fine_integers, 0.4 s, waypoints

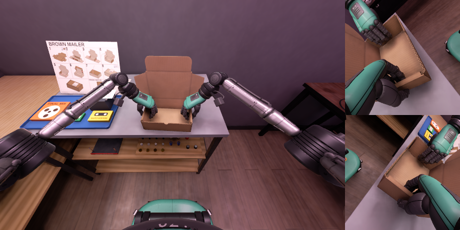R 518 -100 838, -1 -14 -99, 1 99 -14, 4, tips 16 47 123, 21 67 125, 5 66 123, -12 65 121, -27 85 110. L 532 132 831, 1 13 -99, -5 99 13, 14, tips 16 -35 123, 21 -62 124, 5 -65 124, -12 -67 121, -27 -64 109. Base. Head 0 41. Camera 141 0 1285, 66 0 -75, 0 -100 0
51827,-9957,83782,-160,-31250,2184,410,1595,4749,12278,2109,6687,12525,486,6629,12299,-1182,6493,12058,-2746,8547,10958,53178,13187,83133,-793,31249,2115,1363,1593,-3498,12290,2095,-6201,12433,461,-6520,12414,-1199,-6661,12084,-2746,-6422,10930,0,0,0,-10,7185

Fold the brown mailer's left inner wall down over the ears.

51821,-9942,83816,-155,-31237,2186,40,1419,6864,11175,2040,5253,12116,469,6070,12085,-1148,6116,11957,-2738,8553,10956,53105,13132,83160,-821,31257,2210,0,1794,-6290,10991,1999,-4914,12035,461,-5834,12217,-1201,-6262,11990,-2649,-6131,10833,-2,0,1,-10,7184
